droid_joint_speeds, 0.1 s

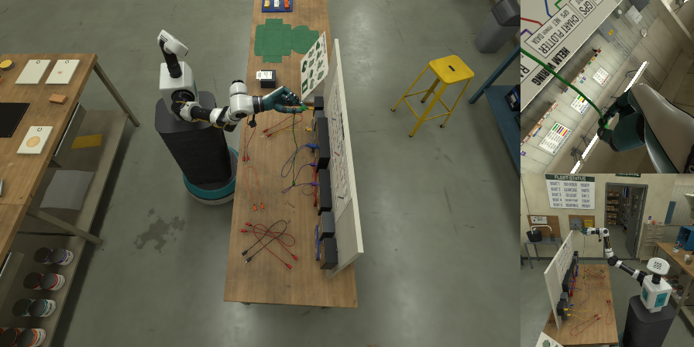R joints 109 36 60 34 -76 -110, 563 -589 772, 77 -64 9, 64 77 0, 2, tips 15 36 124, 16 60 125, 7 45 62, -10 43 56, -22 42 51. Torso joints 324. Base. Camera 372 -1251 1562, 1 47 -88, 99 -12 -5

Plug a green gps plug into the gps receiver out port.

[0.00, 0.00, 0.00, 0.00, 0.00, 0.00, 1.00, 0.000, 0.000, 0.000, 0.000, 0.000, 0.000, 0.000, 0.000, 0.000, 0.000, 0.000, 0.000, 0.000, 0.000, 0.000, 0.000, 0.000, 0.000, 0.00]
